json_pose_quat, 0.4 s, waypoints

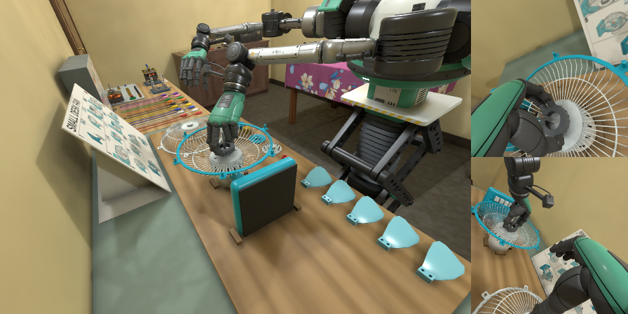R 529 -355 1036, 25 33 -91, 55 72 42, 96, tips 15 -12 123, 21 106 124, 4 106 125, -13 107 122, -28 104 102. L 583 -82 948, -2 2 -100, -86 -51 0, 43, tips 15 -16 124, 24 -75 125, 6 -74 126, -10 -43 56, -22 -42 51. Base. Camera 773 372 1246, -36 -74 -57, -87 48 -9
{"right": {"position": [0.529, -0.355, 1.036], "rotation": [0.068, 0.311, 0.926, 0.202], "gripper": 0.096, "thumb": [0.015, -0.012, 0.123], "index": [0.021, 0.106, 0.124], "middle": [0.004, 0.106, 0.125], "ring": [-0.013, 0.107, 0.122], "little": [-0.028, 0.104, 0.102]}, "left": {"position": [0.583, -0.082, 0.948], "rotation": [0.007, -0.869, 0.495, 0.013], "gripper": 0.043, "thumb": [0.015, -0.016, 0.124], "index": [0.024, -0.075, 0.125], "middle": [0.006, -0.074, 0.126], "ring": [-0.010, -0.043, 0.056], "little": [-0.022, -0.042, 0.051]}, "base": [0.000, 0.000, 0.000]}

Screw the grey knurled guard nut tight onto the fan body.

{"left": {"position": [0.583, -0.081, 0.942], "rotation": [0.007, -0.866, 0.500, 0.013], "gripper": 0.028, "thumb": [0.016, -0.034, 0.121], "index": [0.023, -0.066, 0.123], "middle": [0.006, -0.064, 0.124]}}
